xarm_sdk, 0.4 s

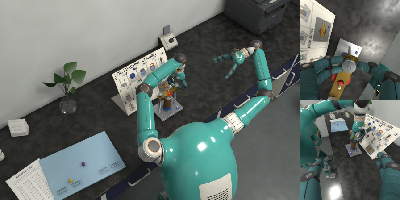R 417 -379 1145, 9 83 -55, 100 -8 4, 126, tips 0 -75 146, 12 74 147, -12 74 147. L 499 -134 1000, 1 -1 -100, -84 -54 -1, 29, tips 0 24 129, 12 -22 131, -12 -22 131. Base. Camera -676 599 2467, 59 -28 -76, -40 -92 2
right.set_servo_cartesian([416.6, -379.3, 1145.3, 176.2, -56.8, 88.4])
right.set_gripper_position(850)
right.move_thumb(0.0, -74.9, 145.6)
right.move_index(11.5, 73.6, 146.7)
right.move_middle(-11.5, 73.6, 146.7)
left.set_servo_cartesian([499.5, -133.5, 1000.2, -179.5, -0.8, -57.0])
left.set_gripper_position(196)
left.move_thumb(0.0, 24.3, 128.9)
left.move_index(11.5, -21.9, 130.5)
left.move_middle(-11.5, -21.9, 130.6)
base.move(0.0, 0.0, 0.0)

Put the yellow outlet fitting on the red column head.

right.set_servo_cartesian([416.6, -379.3, 1145.4, 176.2, -56.8, 88.4])
left.set_servo_cartesian([499.5, -133.4, 1006.6, -179.5, -0.8, -57.0])
left.set_gripper_position(217)
left.move_thumb(0.0, 25.7, 128.8)
left.move_index(11.5, -24.5, 130.5)
left.move_middle(-11.5, -23.9, 130.6)
base.move(-0.2, 0.0, 0.0)
